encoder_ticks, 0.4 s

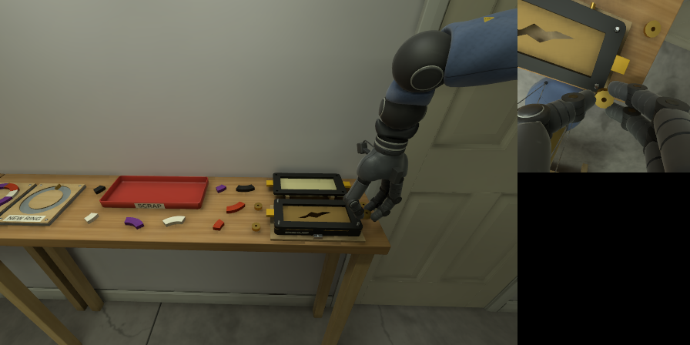R joints 133 45 -126 127 -70 21 -120, 606 -256 973, -1 0 -100, 28 -96 0, 12, tips 0 -21 176, 15 14 177, -15 13 178. Torso joints 580. Base. Head 2 35. Camera 143 -3 1413, 82 3 -58, 3 -100 0
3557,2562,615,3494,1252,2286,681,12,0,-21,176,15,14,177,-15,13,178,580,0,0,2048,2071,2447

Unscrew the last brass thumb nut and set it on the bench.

3552,2591,624,3491,1222,2282,1182,0,0,-11,172,15,7,174,-15,5,175,580,0,0,2048,2070,2448
